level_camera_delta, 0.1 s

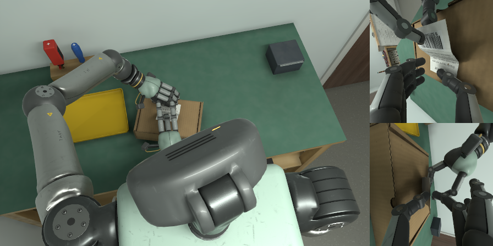R -65 1060 491, -14 30 94, -2 -95 30, 4, tips 0 -12 144, 23 83 143, 0 9 147, -23 79 144. L -52 1078 568, 71 67 -21, -64 74 19, 24, tips 0 20 144, 23 -21 146, 0 -21 146, -23 -21 146. Base. Camera 2004, 0 91 41, 100 0 0

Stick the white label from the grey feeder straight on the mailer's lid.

R500500501500500500522t500486500i500515490m500509500r500517490 L500505499499500500515t500514503i500500500m500500500r500500500 B500500500
